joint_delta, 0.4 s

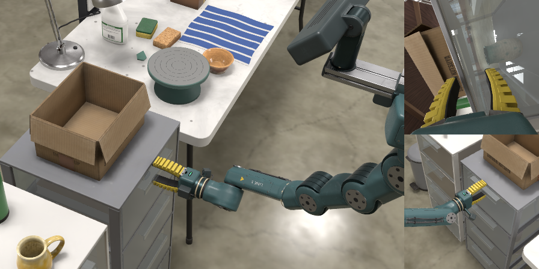R joints 19 28 4 34 139 -30 -53, 641 -97 188, 100 -1 -2, -2 0 -100, 56. Torso joints 343. Camera 114 1011 1557, 24 -67 -70, -91 -40 8

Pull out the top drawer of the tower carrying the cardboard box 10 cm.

R500501499500501500499449
